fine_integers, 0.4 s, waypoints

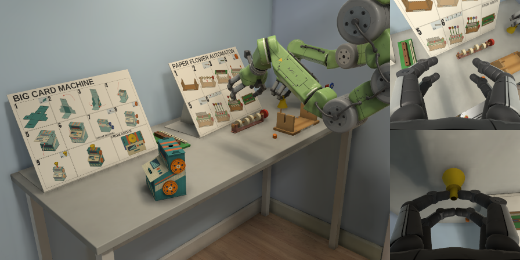R 713 -350 849, 34 0 -94, -1 100 -1, 9, tips 18 -14 130, 18 11 131, -18 7 130, -18 -6 130. L 547 112 1010, 64 -29 -71, -41 -91 0, 65, tips 18 41 146, 18 -40 146, -18 -40 146, -18 40 146. Base. Camera -371 1205 1426, 68 -63 -37, -69 -73 -3
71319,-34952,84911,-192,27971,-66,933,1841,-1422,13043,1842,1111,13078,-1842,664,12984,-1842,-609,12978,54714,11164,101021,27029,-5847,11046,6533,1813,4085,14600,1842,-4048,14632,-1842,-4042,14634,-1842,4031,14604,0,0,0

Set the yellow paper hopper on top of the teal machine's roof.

71319,-34952,87711,-35,27971,-35,0,1842,-1099,12866,1842,567,12781,-1842,394,12828,-1842,-304,12813,54705,11167,101024,26924,-5973,11179,6550,1813,4103,14601,1842,-4018,14635,-1842,-4035,14636,-1842,3985,14607,1,26,1
